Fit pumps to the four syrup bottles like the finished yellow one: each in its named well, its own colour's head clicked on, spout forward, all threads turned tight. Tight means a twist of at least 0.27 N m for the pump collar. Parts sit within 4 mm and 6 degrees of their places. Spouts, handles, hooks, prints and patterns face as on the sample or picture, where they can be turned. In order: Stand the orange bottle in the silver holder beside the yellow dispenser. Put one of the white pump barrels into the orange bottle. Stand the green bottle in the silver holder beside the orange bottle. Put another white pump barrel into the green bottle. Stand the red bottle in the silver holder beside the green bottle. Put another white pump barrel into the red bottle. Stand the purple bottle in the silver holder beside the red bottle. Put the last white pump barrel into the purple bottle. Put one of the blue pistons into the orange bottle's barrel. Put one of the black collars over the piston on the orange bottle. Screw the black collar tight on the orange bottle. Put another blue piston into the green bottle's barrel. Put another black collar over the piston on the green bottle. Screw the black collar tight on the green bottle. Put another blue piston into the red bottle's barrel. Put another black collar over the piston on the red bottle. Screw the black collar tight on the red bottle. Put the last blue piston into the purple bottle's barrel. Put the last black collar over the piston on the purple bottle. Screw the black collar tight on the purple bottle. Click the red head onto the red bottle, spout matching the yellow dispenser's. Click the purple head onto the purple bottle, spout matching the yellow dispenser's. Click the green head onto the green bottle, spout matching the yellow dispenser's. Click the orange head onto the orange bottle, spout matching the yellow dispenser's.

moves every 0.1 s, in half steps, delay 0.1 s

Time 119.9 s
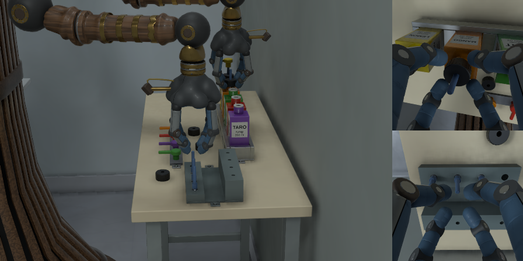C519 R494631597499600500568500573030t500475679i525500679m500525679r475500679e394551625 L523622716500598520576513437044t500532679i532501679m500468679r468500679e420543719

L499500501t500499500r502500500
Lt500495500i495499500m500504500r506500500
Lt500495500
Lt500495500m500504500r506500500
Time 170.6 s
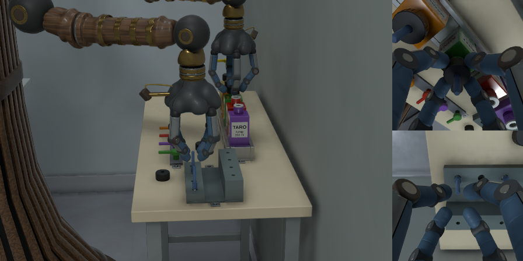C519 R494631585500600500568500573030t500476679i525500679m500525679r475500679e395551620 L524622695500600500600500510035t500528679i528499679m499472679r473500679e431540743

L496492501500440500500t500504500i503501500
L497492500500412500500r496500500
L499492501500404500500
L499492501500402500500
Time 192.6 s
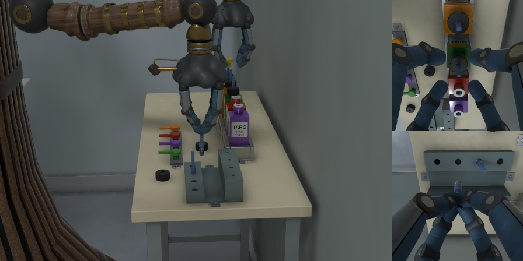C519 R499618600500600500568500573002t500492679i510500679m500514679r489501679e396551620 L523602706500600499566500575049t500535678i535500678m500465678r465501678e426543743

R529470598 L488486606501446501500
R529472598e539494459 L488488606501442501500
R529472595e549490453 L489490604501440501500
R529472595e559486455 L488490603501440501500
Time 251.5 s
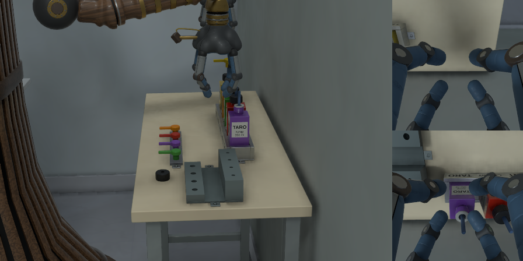C519 R507612650499600502568500573049t500466679i535500679m500535679r465500679e410549620 L516600788499600500427500569049t500535678i535500678m500465678r465501678e418545756

R422550452
R426550448499500499500
R429550443
R432550440497500500500
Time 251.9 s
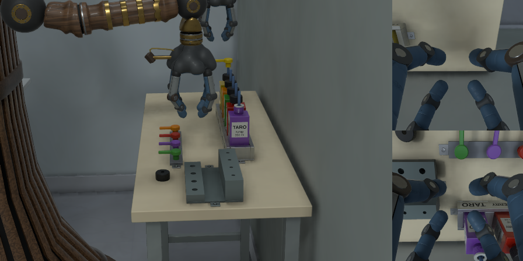C519 R490623640499600502568499573049t500466679i535500679m500535679r465500679e390551623 L516600788499600500427500568049t500535678i535500678m500465678r465501678e418545756

R437550433
R443548428
R453544424
R464544427497500500500
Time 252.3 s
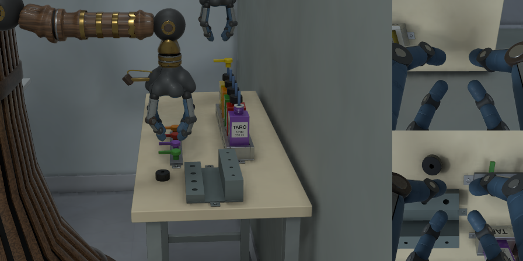C519 R476635623499600501568500573049t500466679i535500679m500535679r465500679e374550627 L516600788499600500427500568049t500535678i535500678m500465678r465501678e418544756

R476544444
R484542461
R491534481499500499500
R496524493
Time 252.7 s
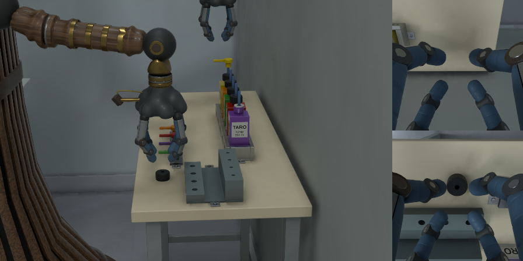C519 R473644614499600500568500573049t500466679i535500679m500535679r465500679e372550627 L516600788499600500427500568049t500535678i535500678m500465678r465501678e418544756

R497512500
hold
hold
hold
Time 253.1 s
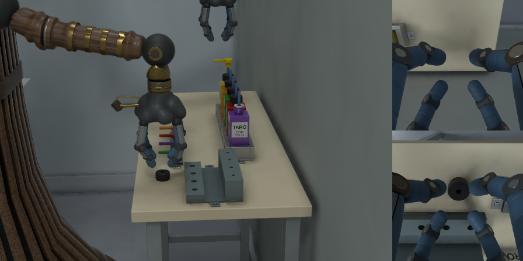C519 R472646614500600500568500573049t500466679i535500679m500535679r465500679e372550627 L516600788499600500427500569049t500535678i535500678m500465678r465501678e418544756

R500510500
R500524503500502500500
R499534501
R499536499
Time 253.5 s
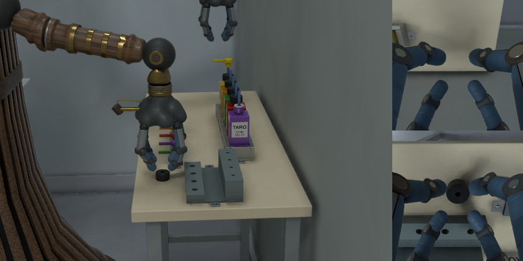C519 R473650615499600500568501573049t500466679i535500679m500535679r465500679e373550627 L516600788499600500427500569049t500535678i535500678m500465678r465501678e418545756

R499532499
R497522500
R497510500500500497500
hold
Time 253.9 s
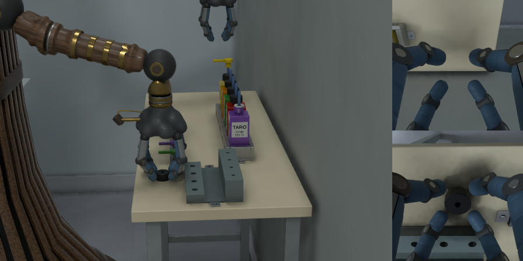C519 R473656615499600500568500573049t500466679i535500679m500535679r465500679e375551626 L516600788499600500427500569049t500535678i535500678m500465678r465501678e418544756

hold
R499500499
Rt500502500i497500500m500498500r502500500
Rt500505500i495500500m500495500r505500500
R497500500
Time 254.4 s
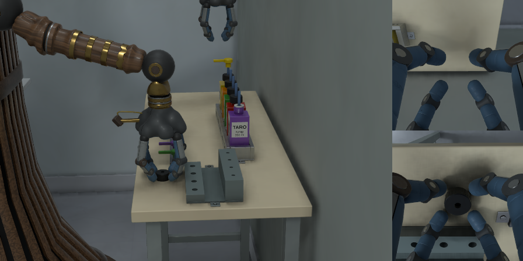C519 R473656615500600500568500573048t500467679i534500679m500534679r466500679e375550626 L516600788499600500427500568049t500535678i535500678m500465678r465501678e418545756

Rt500505500i495500500m500495500r505500500
Rt500504500i495500500m500495500r505500500
R499500499t500504500i495500500m500495500r505500500
Rt500504500i495500500m500495500r505500500
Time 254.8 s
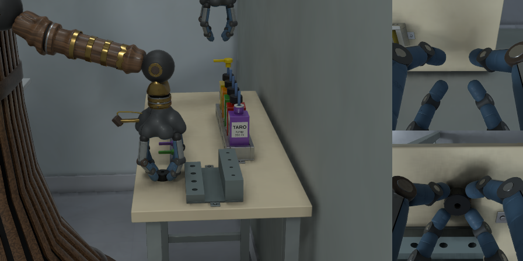C519 R473656615500600500568500573036t500473679i528500679m500528679r472500679e375550626 L516600788499600500427500568049t500535678i535500678m500465678r465501678e418544756

Rt500505500i495500500m500495500r505500500
Rt500502499i495500498m500495498r505500498
Rt500507496i489500494m500489494r511500494
Rt500511493i483500490m500482490r517500490
Ri483500490r517500490
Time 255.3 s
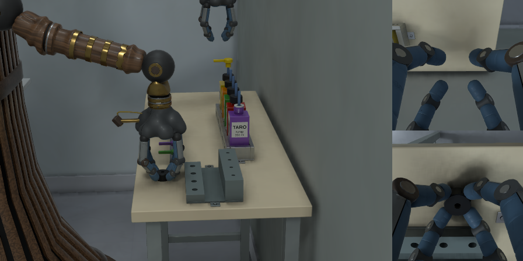C519 R473656615500600500568500573031t500475678i525500679m500525679r475500679e375550626 L516600788499600500427500569049t500535678i535500678m500465678r465501678e418545756

hold
Rr516500492
hold
R499496499501498501500i484501492
R499484499501494501500
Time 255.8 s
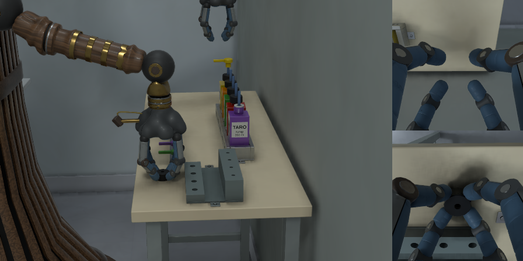C519 R473656615500600500568500573030t500475678i525499678m501525678r475500678e375550626 L516600788499600500427500568049t500535678i535500678m500465678r465501678e418544756

R501468501500488500500
R515452513500474500500
R533440527500458500500
R552432539500442500500
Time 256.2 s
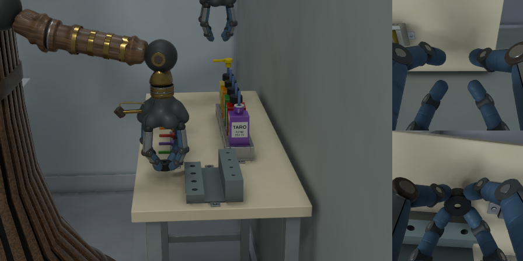C519 R475648617500600500556500583030t500475678i525500678m500525678r475500678e374550626 L516600788499600500427500569049t500535678i535500678m500465678r465501678e418544756

R566432549500430500500
R570432553500424500500
R570434553501420501500
R568434552501418501500
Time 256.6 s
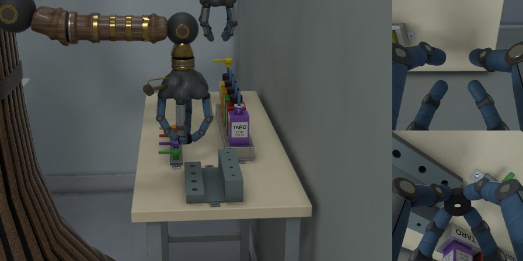C519 R490633627500600500506500600030t500475678i525500678m500525678r475500678e384551623 L516600788499600500427500569049t500535678i535500678m500465678r465501678e418544756

R568434552501416501500
R567434553501416499500
R568434554501418499500
R567434553503422500500
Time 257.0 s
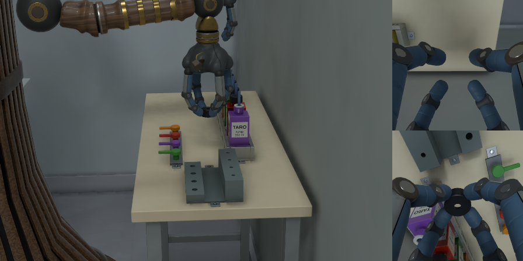C519 R505619639500600500445500583030t500475678i525500678m500525678r475500678e400551621 L516600788499600500427500569049t500535678i535500678m500465678r465501678e418545756

R566436549501426501500e591480493
R560444546501436499500
R552456537501450499500
R539474532503462500500
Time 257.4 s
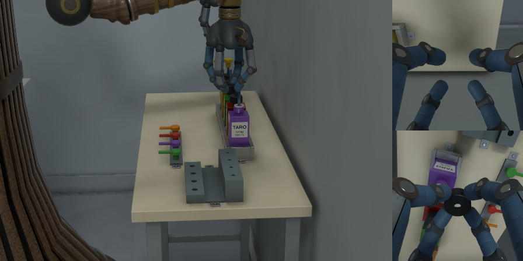C519 R520606650500600500410500544030t500475678i525500678m500525678r475500678e418547620 L516600788499600500427500568049t500535678i535500678m500465678r465501678e418544756

R530492524503472500500
R516506512501480499500
R504514502501488499500
hold
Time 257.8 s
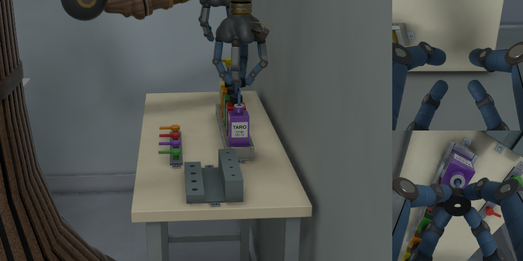C519 R526606654499600500403499525030t500475678i525500678m500525678r475500678e427544620 L516600788499600500427500569049t500535678i535500678m500465678r465501678e418545756

R496502498m499483491r516499492
hold
hold
R499500499
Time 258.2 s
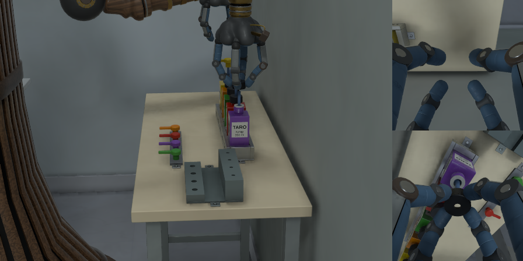C519 R525607654499600501403499524030t500475678i525500678m500525678r475500678e427544620 L516600788499600500427500568049t500535678i535500678m500465678r465501678e418545756

R500504497499500499500
R499506496
R499508496
R499510496
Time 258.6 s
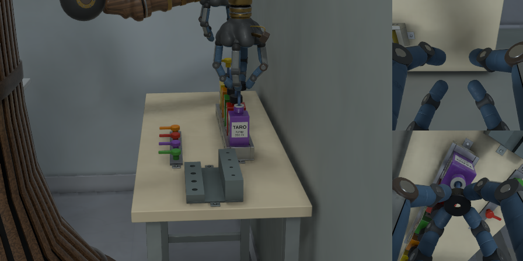C519 R526608654500600500403500524030t500475678i525500678m500525678r475500678e427544620 L516600788499600500427500568049t500535678i535500678m500465678r465501678e418545756

R500508497499500499500
R499508499
R499508499
R497510497
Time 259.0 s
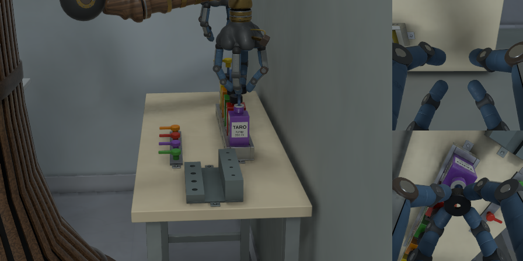C519 R526610654500600499403500524030t500475678i525500678m500525678r475500678e427544620 L516600788499600500427500569049t500535678i535500678m500465678r465501678e418545756

R497510497
R497510497
R499508499
R499508499
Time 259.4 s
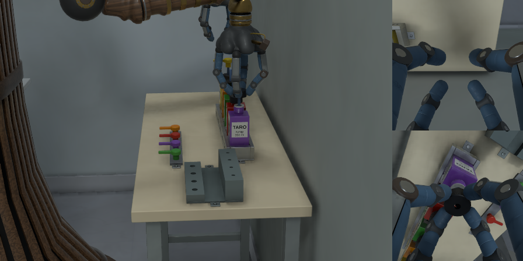C519 R526613654500600499403500524030t500475678i525500678m500525678r475500678e427544620 L516600788499600500427500568049t500535678i535500678m500465678r465501678e418545756

R499508499
R497508500
R497508500
R497510497
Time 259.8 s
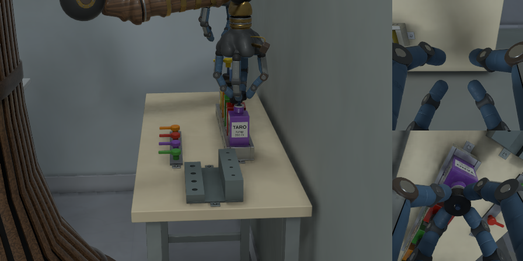C519 R526615654500600499403500524030t500475678i525500678m500525678r475500678e427544620 L516600788499600500427500569049t500535678i535500678m500465678r465501678e418545756

R497510497
R499508499
R499508499
R499508499
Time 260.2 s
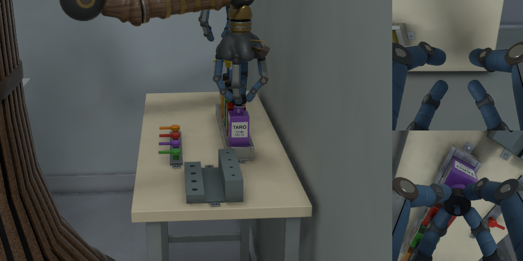C519 R526617654500600499403500524030t500475678i525500678m500525678r475500678e427544620 L516600788499600500427500568049t500535678i535500678m500465678r465501678e418545756

R496510498
R497510497
R499508499
R499508499
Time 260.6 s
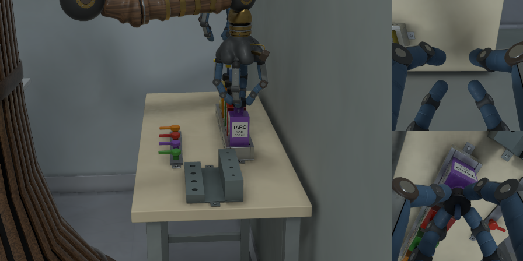C519 R526620654500600499403500524030t500475678i525500678m500525678r475500678e427544620 L516600788499600500427500568049t500535678i535500678m500465678r465501678e418545756

R499510499
R496512498
hold
R499498499t500512494i484501492m499485493r515501493
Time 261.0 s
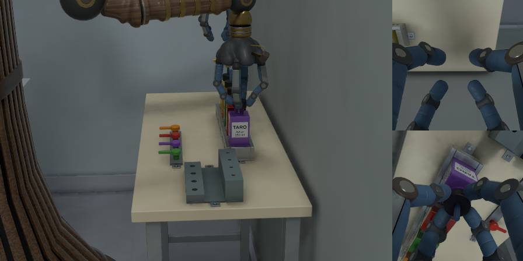C519 R526620654500600500403500524030t500474678i525499678m500524677r475499678e427544620 L516600788499600500427500568049t500535678i535500678m500465678r465501678e418544756

hold
hold
hold
hold
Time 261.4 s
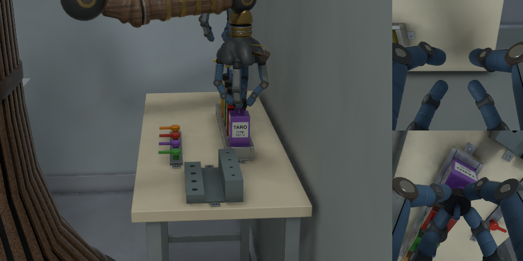C519 R526620654500600500403500524030t500475678i525499678m500525678r475500678e427544620 L516600788499600500427500569049t500535678i535500678m500465678r465501678e418544756

hold
R497504497503512500500
R496506496506526500500
R496508496508532500500
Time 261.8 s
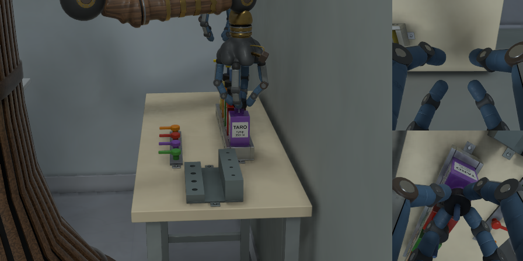C519 R526620654500600501405500530030t500475678i525499678m500525678r475500678e427544620 L516600788499600500427500568049t500535678i535500678m500465678r465501678e418544756

R497510497507538502500
R497508500504560502500
R499504499501584504500t500510495r516497491
R499506499501596504500
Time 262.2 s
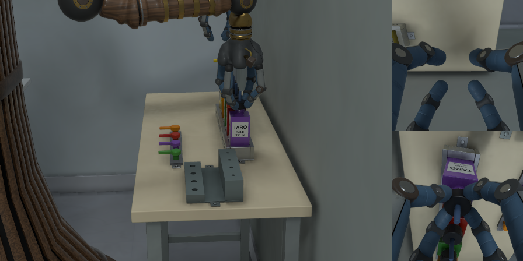C519 R526621654500600505423497564030t500476677i525499678m500526678r475501678e426544621 L516600788499600500427500569049t500535678i535500678m500465678r465501678e418544756

R499504499501598504500
R497504500501598504500
R499506499500600506500m499482491r516497492
R499504499501600504500
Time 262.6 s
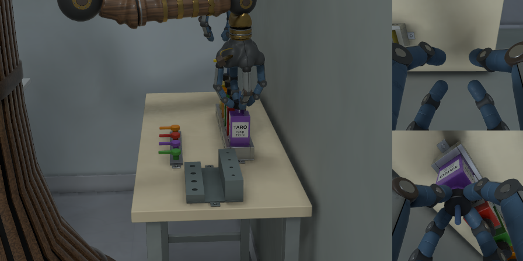C519 R526621654500600505487495599030t500476677i525500678m500526679r475501678e425545623 L516600788499600500427500569049t500535678i535500678m500465678r465501678e418544756

R499504499501598504500
R497506500503598506500
R499506499503598506500
R499504499501598504500
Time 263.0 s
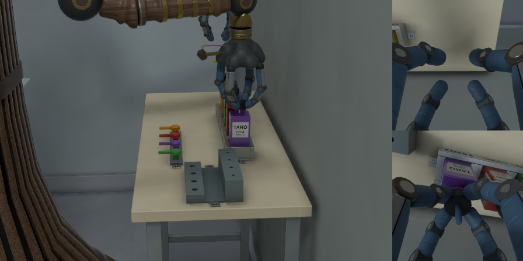C519 R526621654500600505558496582030t500476677i525499678m500525678r475501678e425545624 L516600788499600500427500569049t500535678i535500678m500465678r465501678e418544756

R499504499501598504500i484502492
R497506497501598504500
R497506497501598504500
R497504497501598504500
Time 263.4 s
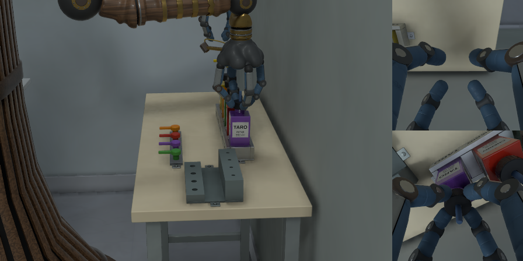C519 R526621654500600505599499512030t500476677i525499678m500525678r475501678e424545626 L516600788499600500427500568049t500535678i535500678m500465678r465501678e418544756

R499504499501598504500
R499506499501598504500
R497506497501598504500
R497504497501598504500
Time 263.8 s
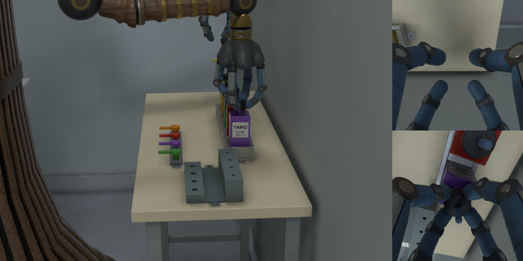C519 R526621654500600505582503442030t500475678i525499678m500525678r475500678e424545628 L516600788499600500427500569049t500535678i535500678m500465678r465501678e418544756

R497504497501600504500
R499504499501600504500
R499504499501598504500
R497504497501598504500
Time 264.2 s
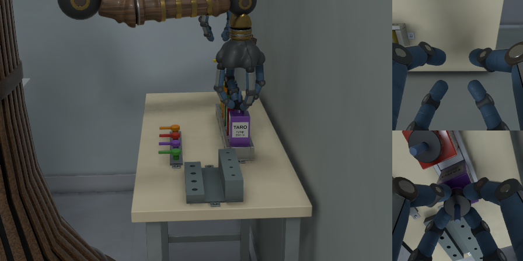C519 R526621654500600505529505405030t500475678i525499678m500525678r475500678e423545629 L516600788499600500427500569049t500535678i535500678m500465678r465501678e418544756

R497504497501598504500
R499504499500598506500
R499504499500598506500
R497504497501596504500
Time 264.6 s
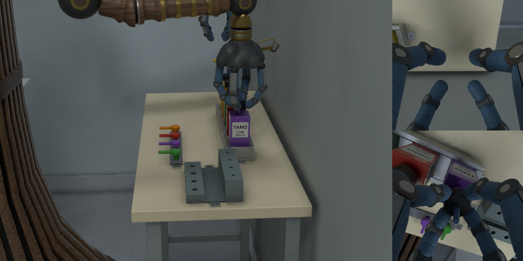C519 R526621654500600505457504410030t500475678i524499678m500525678r475500678e423545631 L516600788499600500427500568049t500535678i535500678m500465678r465501678e418544756

R497504497501568501500
R499504499501530501500
hold
hold
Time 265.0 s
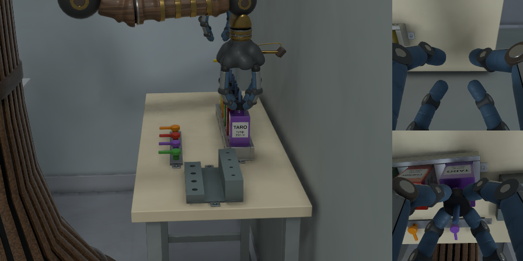C519 R526621654500600505425503434030t500475678i524499678m499525678r474500678e423545632 L516600788499600500427500569049t500535678i535500678m500465678r465501678e418544756

R499502499t500507497i490502495m500489495r511498495
R497500500t500502499i498500499m500497499r503500499
R497498500t500499500i501500500m500501500r499500500
Rt500499500i501500500m500501500r499500500
R497498497t500498500i502500500m500502500r498500500
R497496497500494500500t500497500i502500500m500502500r498500500
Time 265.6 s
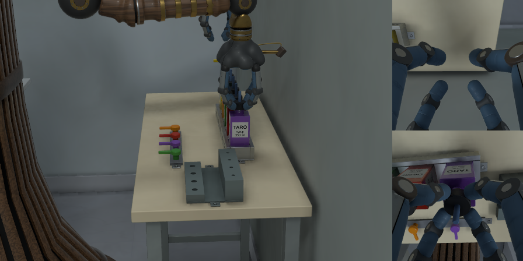C519 R526621654500600505425503434034t500473678i526500678m499527678r472500679e423545632 L516600788499600500427500569049t500535678i535500678m500465678r465501678e418544756

R499494499500460497500t500497499i503500499m500503499r497500499
R499492499500424494500t500498500i502500500
R497492497500408494500
R496492498500404494500i502500500m500501500r499500500
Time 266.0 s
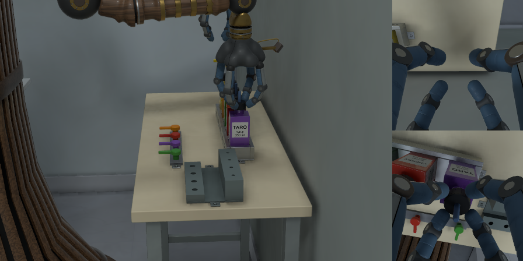C519 R526620654500600505465505407040t500470678i529500678m499530678r469500678e423545631 L516600788499600500427500568049t500535678i535500678m500465678r465501678e418545756

R497494497500404494500t500499501i502500501m501502501r499500501
R497496497500406497500i503500501
R499498499500406497500t500498501
R497500500500406494500t500499500
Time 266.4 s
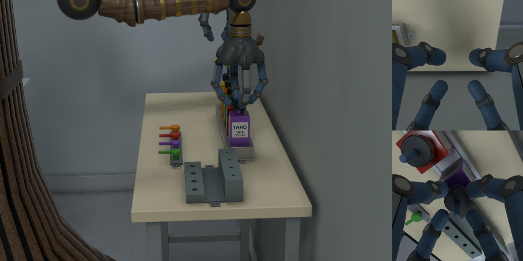C519 R526619654500600505527505404042t500469679i531500679m500531678r468500679e423545630 L516600788499600500427500568049t500535678i535500678m500465678r465501678e418545756

R497500497500406494500
R497498497500404494500
R499498499502404496500
R497500500502406496500
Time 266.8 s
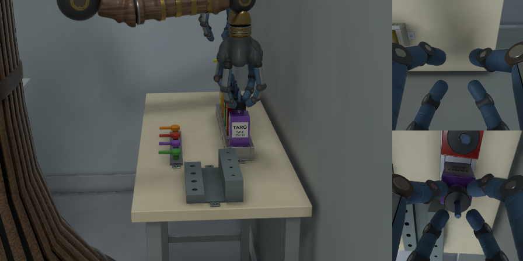C519 R526619654500600505589503455043t500468679i532500679m500531678r468500679e423545628 L516600788499600500427500569049t500535678i535500678m500465678r465501678e418544756

R499498499500406494500
R497498497500406494500
R496498498500406494500
R496500498499406496500
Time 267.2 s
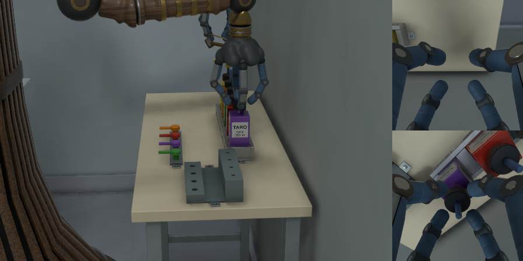C519 R526619654500600506599499516044t500468679i532500679m500531678r468500679e423545626 L516600788499600500427500569049t500535678i535500678m500465678r465501678e418544756

R497500500499404496500
R499498499500404494500
R499498499500406494500
R497498497500406494500
